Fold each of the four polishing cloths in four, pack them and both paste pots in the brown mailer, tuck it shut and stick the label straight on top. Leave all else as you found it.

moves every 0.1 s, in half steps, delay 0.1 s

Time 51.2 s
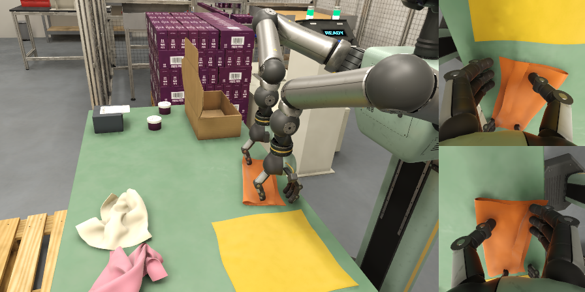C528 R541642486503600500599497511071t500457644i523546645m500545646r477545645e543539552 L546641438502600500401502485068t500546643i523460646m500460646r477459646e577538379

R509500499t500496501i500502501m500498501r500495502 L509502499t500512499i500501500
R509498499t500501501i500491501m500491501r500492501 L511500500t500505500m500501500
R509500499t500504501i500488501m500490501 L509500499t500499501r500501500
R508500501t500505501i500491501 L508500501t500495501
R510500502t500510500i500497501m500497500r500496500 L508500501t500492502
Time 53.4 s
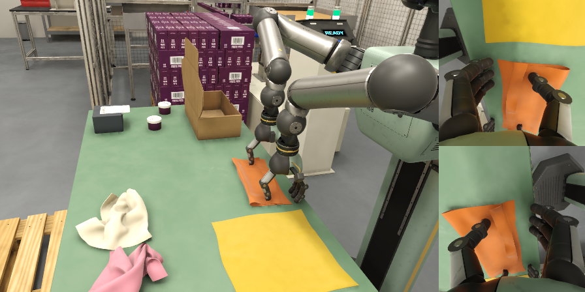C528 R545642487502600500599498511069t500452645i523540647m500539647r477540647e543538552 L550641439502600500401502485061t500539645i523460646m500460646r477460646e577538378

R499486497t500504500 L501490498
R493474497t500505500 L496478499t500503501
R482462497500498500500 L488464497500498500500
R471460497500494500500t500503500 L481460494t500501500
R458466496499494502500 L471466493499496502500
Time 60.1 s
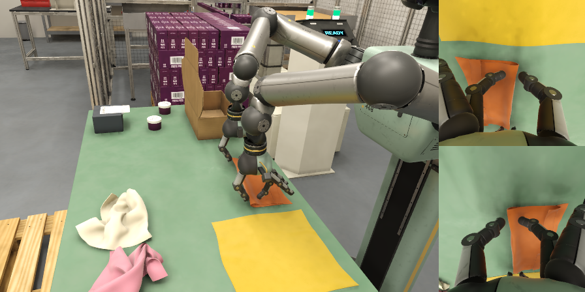C528 R519638487505600501598495521022t500479645i523602630m500519646r477603629e542537548 L528638433505600501402506483022t500521645i523397629m500481646r477397629e575538384

R503504499 L503504499
R503502499 L503504499
R503504499 L503504499
L503504499
R502502501
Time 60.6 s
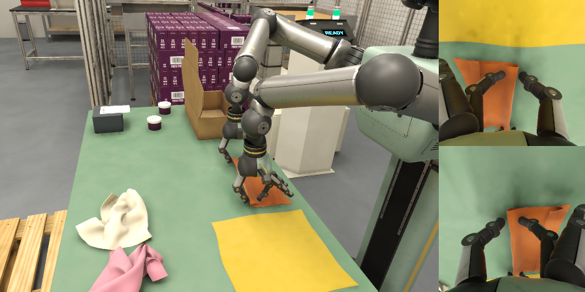C528 R519640487505600501598495521022t500479645i523602630m500519646r477603629e542538548 L528640433505600501402505483022t500521645i523397629m500481646r477397629e574539383

R502504501 L502504501
R503508499 L502508501
R503508499 L503510499
R503506499 L503508499
R503506499
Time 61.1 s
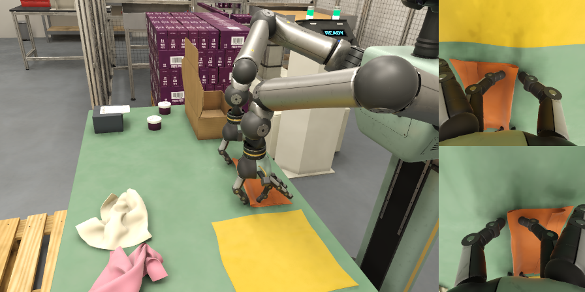C528 R519641487505600501598495521022t500479644i523602630m500519646r477603629e541539548 L528641433505600501402505483021t500520645i523397629m500481646r477397629e574540384

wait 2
Rt500501501i500501499m500498501 Lt500498500m500502500
Rt500503501m500496501 Lt500496500m500504500
Rm500495500
Rt500504500m500494500 Lt500496500m500504500
Rt500505500m500494500 Lt500496500m500504500
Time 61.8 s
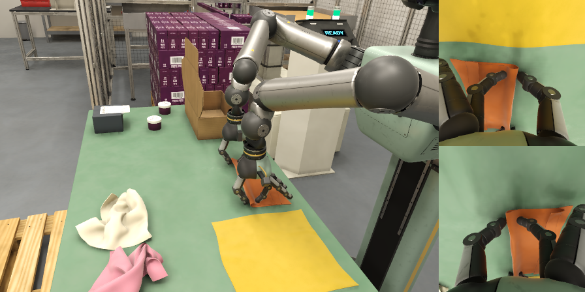C528 R518641486504600501598496521016t500481645i523601630m500515647r477603629e541539548 L528641433505600501402505482015t500517644i523397629m500484646r477397629e574540384

Rt500505500m500495500 Lm500504500
Rt500505500m500495500 Lt500496500m500504500
Rt500505500m500495500 Lm500504500
Rt500505500m500495500 Lt500496500m500505500
Rt500505500m500495500 Lt500496500
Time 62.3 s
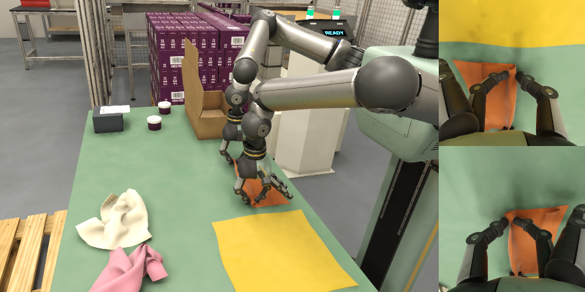C528 R518641486504600501598496521005t500486645i523601630m500509647r477603629e541539548 L528641433505600501402505483009t500514645i523397629m500488647r477397629e574540384

Rt500505500m500499500 Lt500496500m500505500
Rt500506500 Lt500496500m500505500
Rt500507499 Lt500496500m500502500
Rt500507499 Lt500495500m500500499
Rt500508499 Lt500495500
Rt500510495i500500499m500485493r500499501 Lt500494500
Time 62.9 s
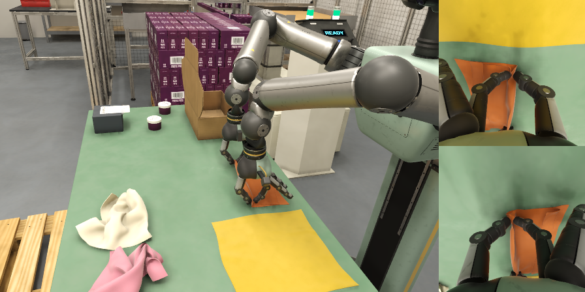C528 R518641486504600500598496521003t500489646i523601630m500510647r477603629e541539548 L528641433505600501402505482003t500511645i523397629m500490647r477397629e574540384

Rt500520489i500498502m500470483r500496503 Lt500494499m500500501
Rt500528482i500495504m500459472r500493506 Lt500494499
Ri500494505 Lt500494499
Ri500493505r500494505 Lt500491496i500501501m500513495r500502502
Ri500493505r500494505 Lt500481489i500504503m500528484r500505505
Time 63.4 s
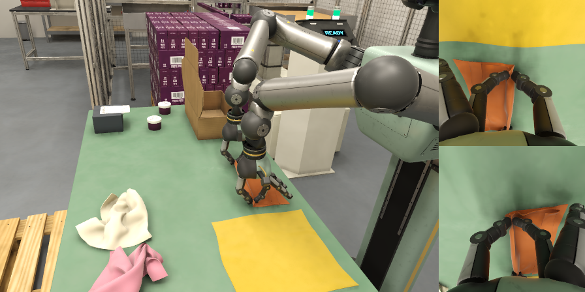C528 R518641486504600501598496521000t500491645i523594636m500508646r477596635e541539548 L528641433505600501402505483001t500507646i523397629m500488647r477397629e574540384

Rr500494504 Lt500472482i500507506m500540473r500506505
Ri500495503r500495503 Li500506505m500540473r500507505
Ri500495503r500496502 Li500506505r500506505
Rr500495503 Li500506505m500539474r500507505
Ri500496502r500494504 Li500507505r500507504
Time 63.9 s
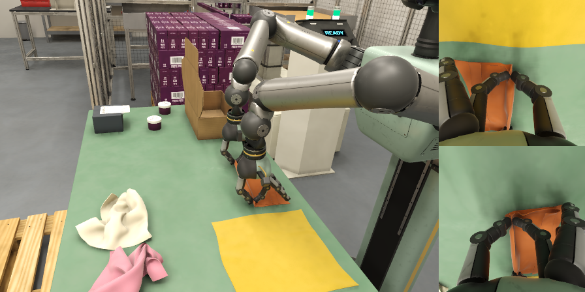C528 R518641486504600501598496521000t500491645i523586641m500508646r477588640e541539548 L528641433505600501402505483000t500506645i523406636m500489646r477406637e574540384

Rr500494503 Lr500507504
Ri500497502r500496502 Lr500507504
Ri500496502 Li500503502r500507504
Ri500497501r500498501 Lr500507504
Ri500499500 Lr500506503
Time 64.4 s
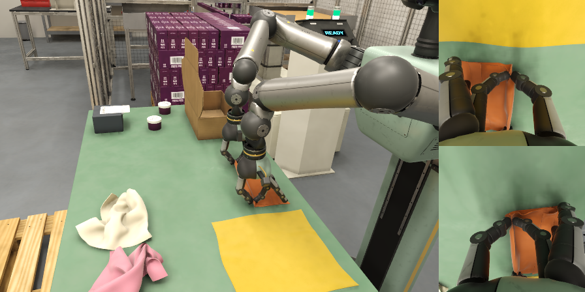C528 R518641486504600501598496521000t500491645i523582644m500508646r477582644e541539548 L528641433505600501402505483000t500506645i523412640m500489646r477417643e574540384

Ri500499500r500498501
Ri500497501 Lr500503501
Rr500498500
hold
Rr500498500
hold
R506502502 L507500499
R507490503501500496500e502490494 L509490499
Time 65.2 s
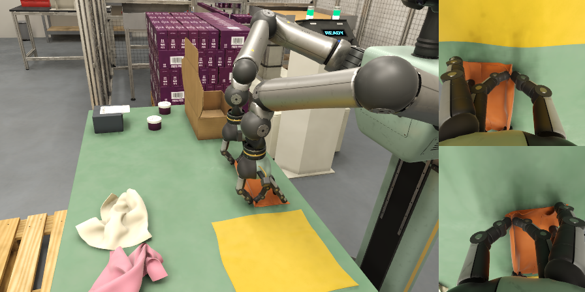C528 R518641486504600501598496521000t500491645i523578645m500508646r477577645e541539548 L528641433505600501402505483000t500506645i523413641m500489646r477422645e574540384

R512476503501498496500 L513474501501498498500
R514458501501498496500 L519458501501496496500
R518446503501498496500 L523448501500494496500
R520444504 L527444502499494497500
R522448504501496498500 L529448503501496498500
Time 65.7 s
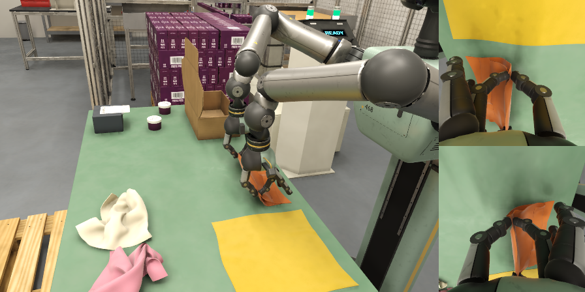C528 R521634487508600502597492522000t500491645i523578645m500508646r477577645e543534549 L531633434507600502402508480000t500506645i523413641m500490646r477422645e576536382

R525450503 L531450504501496498500e518466492
R526450504501496498500 L533452503500494500500e524452499
R528448505500496500500e519468507 L535450503500494500500e526452500
R526448506e525458502 L533450504
R522448504e528456500 L529448503501498498500
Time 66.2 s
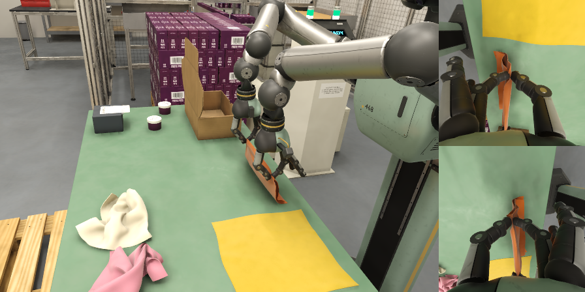C528 R528618489508600502596492525000t500491645i523578645m500508646r477577645e550524553 L540618435508600502403508475000t500506645i523413641m500489646r477422645e584523379

R518452503 L525454502
R512460503 L519462501e521468506
R507474503 L514474503e519466512
hold
hold
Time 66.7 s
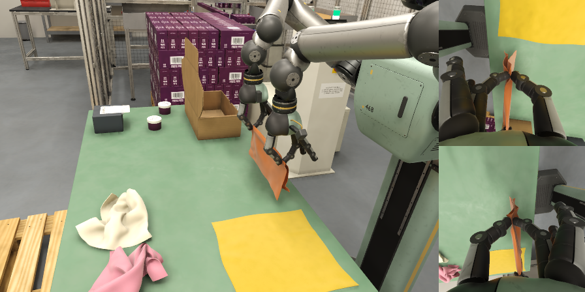C528 R531609489508600502596492525000t500491645i523578645m500508646r477577645e554519554 L545609436508600502404509475000t500506645i523413641m500489646r477422645e588516379

L501502496500500500500
hold
hold
L504498500
hold
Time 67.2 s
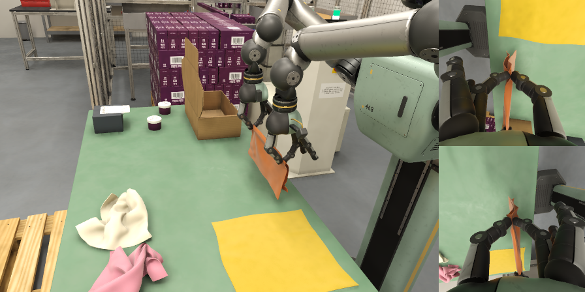C528 R531609489508600502596491525000t500491645i523578645m500508646r477577645e554519554 L545608436508600502404509474000t500506645i523413641m500489646r477422645e589516380

hold
R503498499
hold
hold
hold
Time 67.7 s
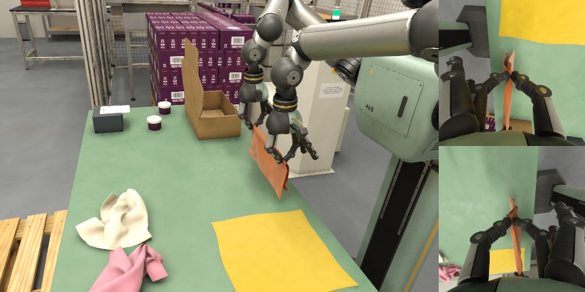C528 R531608489508600502596491525000t500491645i523578645m500508646r477577645e554519554 L545608436508600502404509474000t500506645i523413641m500489646r477422645e589516380

hold
hold
hold
hold
hold
